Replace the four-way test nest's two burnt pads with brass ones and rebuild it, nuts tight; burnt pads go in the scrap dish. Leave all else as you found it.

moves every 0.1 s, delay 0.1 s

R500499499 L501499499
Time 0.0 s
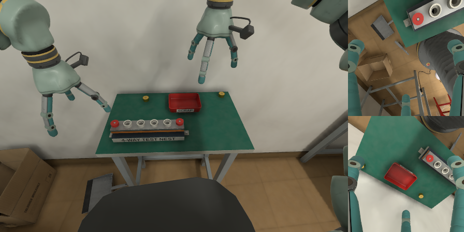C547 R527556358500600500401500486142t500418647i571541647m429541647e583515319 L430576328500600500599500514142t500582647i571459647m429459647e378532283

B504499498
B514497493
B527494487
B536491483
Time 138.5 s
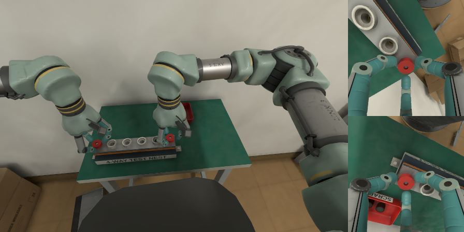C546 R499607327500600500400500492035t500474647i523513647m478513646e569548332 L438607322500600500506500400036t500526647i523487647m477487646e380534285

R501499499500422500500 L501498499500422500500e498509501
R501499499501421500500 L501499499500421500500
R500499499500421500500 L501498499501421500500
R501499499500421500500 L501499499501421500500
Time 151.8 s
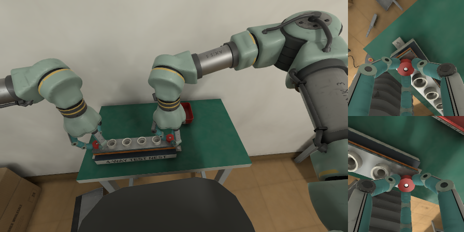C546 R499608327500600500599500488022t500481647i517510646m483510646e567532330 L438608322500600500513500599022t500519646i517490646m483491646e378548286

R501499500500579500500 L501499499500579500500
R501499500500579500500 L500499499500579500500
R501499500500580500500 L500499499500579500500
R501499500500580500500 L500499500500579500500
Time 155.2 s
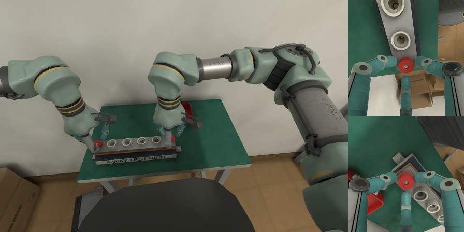C546 R499607327500600500420500440037t500474646i523513646m477513647e569546332 L438607322500600500560500420037t500527646i523487647m477487647e379534285

R501499499500425500500 L501499499500423500500
R501499499500425500500 L501499499500423500500
R501499499501425500500 L501499499500424500500
R501499499501425500500 L501499499500424500500
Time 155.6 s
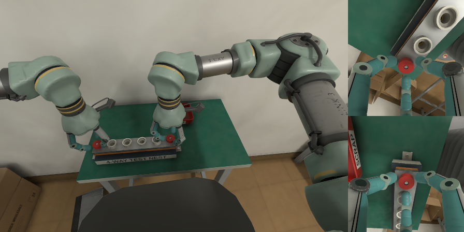C546 R499607327500600500476500403037t500474646i523513646m477513647e569542331 L438607322500600500598500478037t500527646i523487647m477487647e379537285

R501498499500425500500 L501499499500424500500
R501499499500425500500 L501498499500423500500
R500498499500425500500 L501499499500423500500
R501499499500425500500 L500498499500423500500
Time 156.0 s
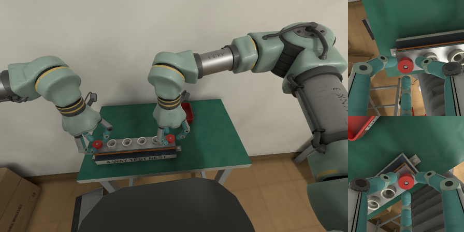C546 R499607327500600500552500415037t500474646i523513646m477513647e568537330 L438607322500600500584500555037t500527646i523487647m477487647e378541285

R501498499500425500500 L501499499500423500500
R501499499500425500500 L501498499500424500500
R501499499500425500500 L501499499500424500500
R500499499500425500500 L501499499500424500500e500512502
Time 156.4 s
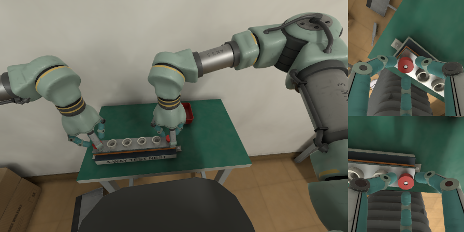C546 R499607327500600500599500486037t500474646i523513646m477513647e567532329 L438607322500600500509500600037t500527646i523487647m477487647e378547286

R500499499500425500500 L501499499500423500500
R501499499500425500500 L501499499500423500500
R501499499500425500500 L501499499500423500500
R502499499500425500500 L501499499500424500500
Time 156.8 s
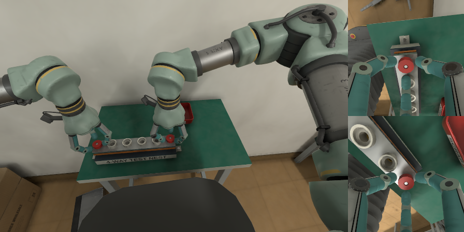C546 R499607327500600500585500553037t500474646i523513646m477513647e566529329 L438607321500600500442500581037t500527646i523487647m477487647e378549286

R501498500500425500500 L501498499500424500500
R501498499500425500500 L501498499500424500500
R501499499500425500500 L501498499500427500500
R501499499500425500500 L501499499500445500500
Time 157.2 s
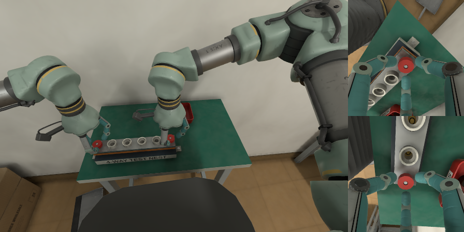C546 R499607327500600500513500599037t500474646i523513646m477513647e566526328 L438607321500600500400500505037t500527646i523487647m477487647e378556287

R501499499500429500500
R501499499500447500500
R500499499500468500500
hold
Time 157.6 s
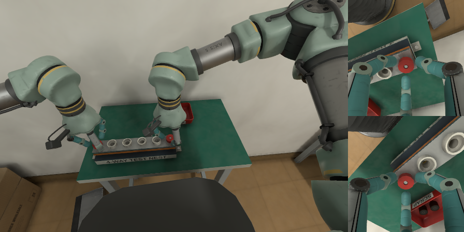C546 R499607327500600500452500588037t500474646i523513646m477513647e565524327 L438607321500600500403500477037t500527646i523487647m477487647e378558287

hold
hold
hold
R501502499t500503500i497498500m504497500 L501502499t500496500i496502500m504502500
R501505499t500504500i496498500m505497500 L501505499m505502500
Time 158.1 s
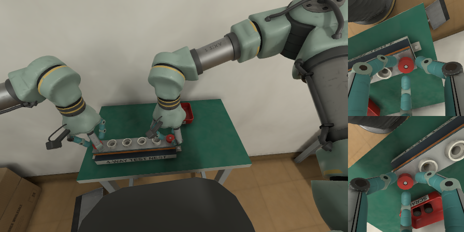C546 R499607327500600500449500586037t500474646i523513646m477513647e565524327 L438607321500600500403500477037t500527646i523487647m477487647e378558287

Rt500504500i496498500 Lt500496500i496502500m505503500
R501503499t500504500i496498500m505497499 Lt500496500i496503500m505503500
R501501499t500504500i496498500m501499499 L501501500t500496500i496502500m505503500
R501501499500504500500t500499500i496498500 L501500499500503500500t500496500i498501500m500500499
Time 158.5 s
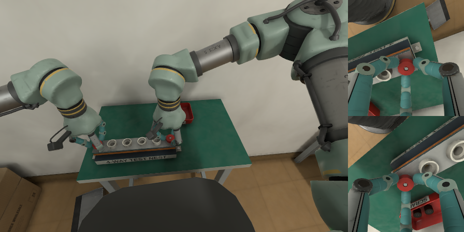C546 R499608327500600500449500586028t500478646i519511646m481511647e565525328 L438608321500600500403500477027t500522646i519489647m482489647e378559287

R501500499500522500500i496497500 L500500499500522500500t500495498i493504496m508505496
R501500499500544500500t500506498i493496497m508495497 L500500499500545500500t500489495i485508492m515509492
R501500499500561500500t500512496i488493493m514492494 L501500500500563500500t500485492i480512488m522512488
R501499499500571500500 L501499499500573500500t500487494i483512490m519511490
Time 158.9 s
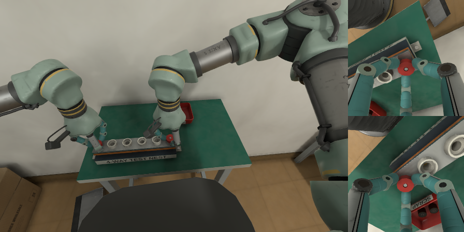C546 R499609327500600500464500593026t500478646i517509647m481511646e565526328 L438609322500600500400500494024t500520646i517489646m483490646e378558287

R501499499500574500500t500511495i485494492m514491493 L501499499500576500500t500489495i485511492m516510491
R501499500500575500500 L501499499500577500500
R501499500500575501500 L501499499500578500500
R501499500500576501500 L501499500500578500500
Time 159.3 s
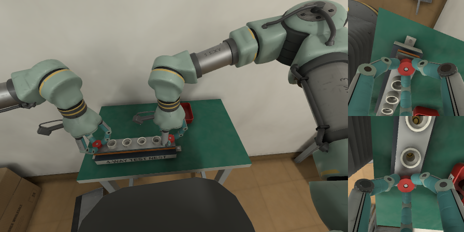C546 R499609327500600500537500593023t500480646i517508646m483511646e565528329 L438609321500600500424500565023t500520646i517490646m484490646e377553286

R501499499501576500500 L501499500500578500500
R501499499500576500500 L501499500500578500500t500487494i484512490m518510490
R501499499500576500500 L501499500501578500500t500486493i482513489m520511489
R501499499500576500500 L501499500501578500500
